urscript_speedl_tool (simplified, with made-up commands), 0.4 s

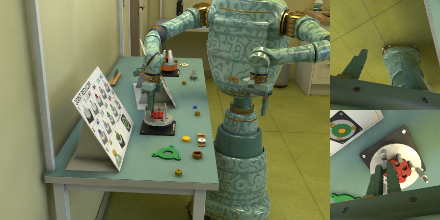R -51 614 1553, -5 100 2, 36 0 93, 9. L 366 573 1431, 0 100 0, -73 0 69, 66. Base. Camera 1538, 1 37 93, 100 -2 0

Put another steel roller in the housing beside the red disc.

right: speedl(in_tool([-0.001, 0.000, 0.023, 0.00, 0.00, 0.00]), a=5)
right: rq_move(255)
left: speedl(in_tool([0.000, 0.000, 0.000, 0.00, 0.00, 0.00]), a=5)
left: rq_move(103)
set_base([0.000, 0.000, 0.000])
